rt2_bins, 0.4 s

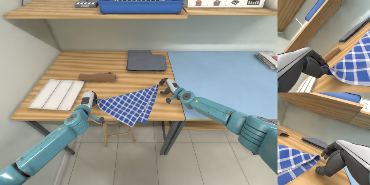R 677 -141 808, 43 43 -79, 88 0 48, 37, tips 15 21 124, 21 73 125, 4 73 126. L 567 244 831, 56 6 -82, -82 -8 -57, 0, tips 15 -43 123, 21 -54 125, 4 -53 124. Base. Head 0 49. Camera 142 0 1373, 66 0 -75, 0 -100 0

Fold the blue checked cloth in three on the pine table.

0 129 111 141 124 127 127 123 128 124 128 128 132 128 128 132 128 128 128 128 128 128 128 255 128 128 128 128 128 128 128 128 128 128 128 128 128 128
